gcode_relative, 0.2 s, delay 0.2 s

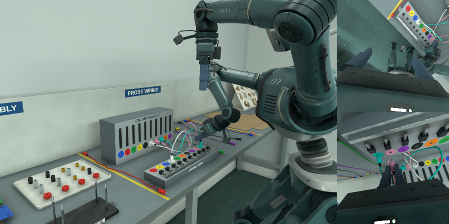R 392 -110 89, 65 -35 -67, 48 88 0, 12. L 362 206 377, 0 0 -100, 0 -100 0, 110. Base. Camera 328 935 450, 19 -96 -22, -98 -20 1

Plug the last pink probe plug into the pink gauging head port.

T1 G91 G1 X-0.1 Y0.0 Z-11.7 A0.2 B-0.3 C-0.1 S0.5
